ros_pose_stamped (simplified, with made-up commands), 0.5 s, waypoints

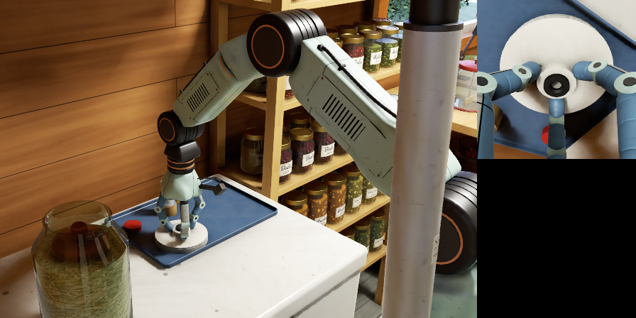R 578 22 885, 1 0 -100, 0 100 0, 37, tips 0 -26 147, 23 13 147, -23 14 147. Base. Camera -279 697 1562, 64 -64 -42, -70 -72 3
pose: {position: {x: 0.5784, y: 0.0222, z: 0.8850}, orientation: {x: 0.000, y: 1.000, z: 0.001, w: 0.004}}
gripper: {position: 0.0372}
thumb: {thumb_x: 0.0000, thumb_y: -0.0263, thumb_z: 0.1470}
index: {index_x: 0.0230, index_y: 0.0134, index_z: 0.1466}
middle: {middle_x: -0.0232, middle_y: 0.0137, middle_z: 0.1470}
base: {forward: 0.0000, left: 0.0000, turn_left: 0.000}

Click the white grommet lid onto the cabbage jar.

pose: {position: {x: 0.5764, y: 0.0282, z: 0.9062}, orientation: {x: 0.000, y: 1.000, z: 0.002, w: 0.004}}
gripper: {position: 0.0176}
thumb: {thumb_x: 0.0000, thumb_y: 0.0099, thumb_z: 0.1227}
index: {index_x: -0.0183, index_y: -0.0104, index_z: 0.1110}
middle: {middle_x: 0.0190, middle_y: -0.0113, middle_z: 0.1094}
base: {forward: -0.0001, left: 0.0002, turn_left: 0.000}
